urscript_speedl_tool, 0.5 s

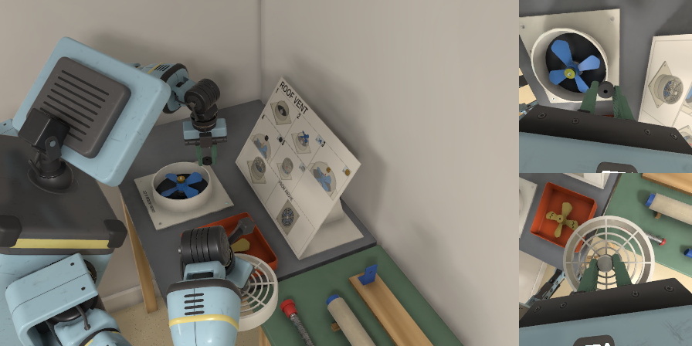R -56 935 755, 21 90 38, 87 1 -49, 27. L -151 1010 1232, -1 100 0, 99 1 14, 27. Base. Camera 1118, 0 65 76, 100 1 0

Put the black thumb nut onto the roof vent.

speedl(in_tool([0.000, 0.000, 0.000, 0.00, 0.00, 0.00]), a=5) # right
rq_move(218) # right
speedl(in_tool([-0.004, -0.123, 0.006, 0.00, 0.00, -1.24]), a=5) # left
rq_move(219) # left
set_base([0.000, 0.000, 0.000])
